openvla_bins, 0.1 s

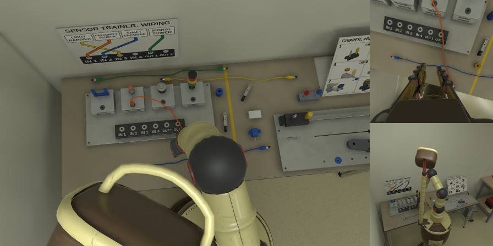R -17 100 1337, -11 18 98, 92 -34 17, 32. Camera 1485, 0 -26 -96

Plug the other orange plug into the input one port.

138 131 129 118 132 119 61
